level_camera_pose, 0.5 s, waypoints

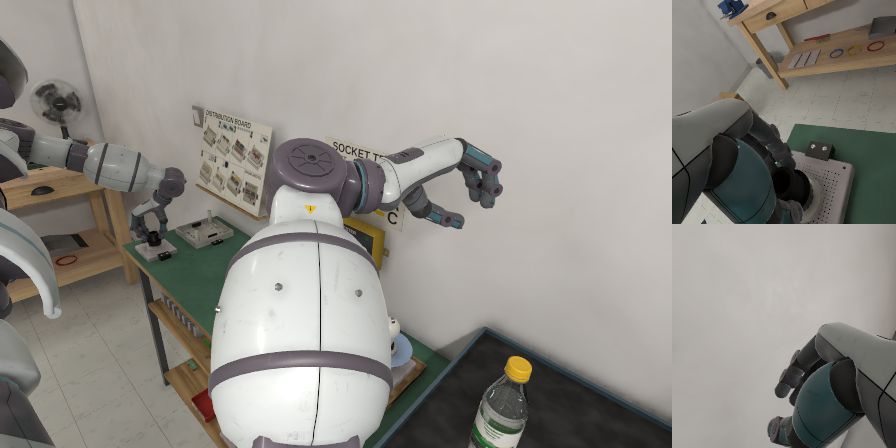R 195 208 490, 72 65 25, 62 -76 21, 25, tips 22 35 153, 30 80 155, 6 81 155. L -666 700 1249, 0 100 1, 100 0 3, 35, tips 21 -27 153, 34 -81 155, 9 -83 155. Base. Camera 772, 2 45 89, 100 -4 0
R549552372572565525562424521025t500500500i500500500m500500500 L334675562500600501600500503035t500500500i500500500m500500500 B500500500

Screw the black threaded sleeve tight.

R549552373572565525562424520024m500499500 L334675562500600500588500452016t500488499i499503499m500505498
